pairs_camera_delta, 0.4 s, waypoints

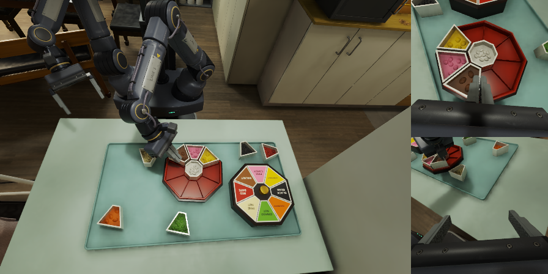R -428 -121 698, 42 85 32, -78 52 -34, 110. L -101 74 697, 46 66 60, -40 75 -52, 2. Base. Camera 1479, 10 -53 -84

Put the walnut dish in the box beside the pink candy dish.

R: position x=+0 y=+0 z=+0 rotation rx=-0.1 ry=+0.0 rz=+0.0 | L: position x=-1 y=+6 z=+9 rotation rx=+0.1 ry=-0.4 rz=+0.2 grip=+12 | base forward=+0 left=+0 turn_left=+0.0
